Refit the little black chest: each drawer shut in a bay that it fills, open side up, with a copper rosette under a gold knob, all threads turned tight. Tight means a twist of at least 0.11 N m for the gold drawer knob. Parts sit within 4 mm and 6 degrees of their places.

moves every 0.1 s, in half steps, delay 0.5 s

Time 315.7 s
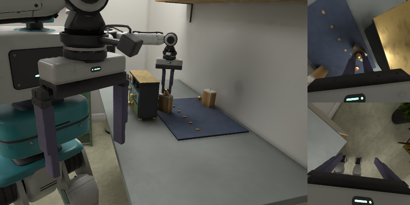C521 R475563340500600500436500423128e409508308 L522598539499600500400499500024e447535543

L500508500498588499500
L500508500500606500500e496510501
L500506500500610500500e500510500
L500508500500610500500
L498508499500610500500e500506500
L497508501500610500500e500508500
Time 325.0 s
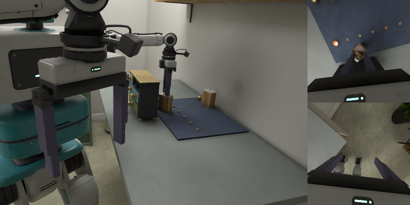C521 R475563340500600500436500423128e409508308 L522599539500600500519500402034e447539543

L500498500500388500500
L501500498500388500500
L500500500500388500500e500496500
L500498500500388500500
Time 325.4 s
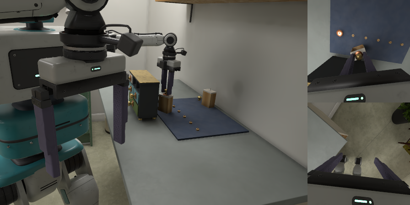C521 R475563340500600500436500423128e409508307 L522599539500600500576500434034e447538543

L500498500500388500500e500500500
L500500500500388500500
L500500500500388500500e500498500
L500500500500388500500
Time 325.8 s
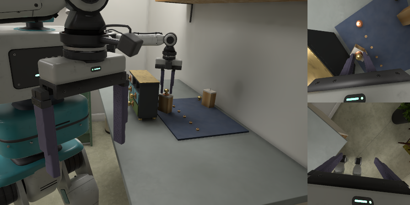C521 R475563340500600500436500423128e409508307 L522598539500600500597500525034e447537543

L500500500500388500500e500496500
L500500500500388500500
L500498500498390499500e500500500
L500498500498390499500
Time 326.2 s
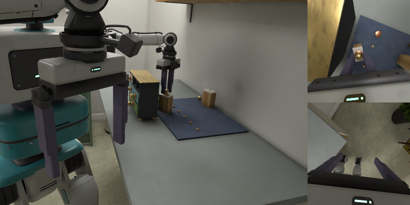C521 R475563340500600500436500423128e409508308 L522598539500600500543500590034e447537543

L500500500500388500500
L500500500500388500500e500498500
L500498500500388500500
L500500500500388500500
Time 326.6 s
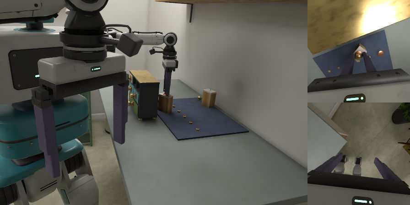C521 R475563340500600500437500423128e409508308 L522598539500600500460500592034e447536543

L500500500500388500500e500498500
L500500500500388500500
L500498500500396500477
L500498500500436500500
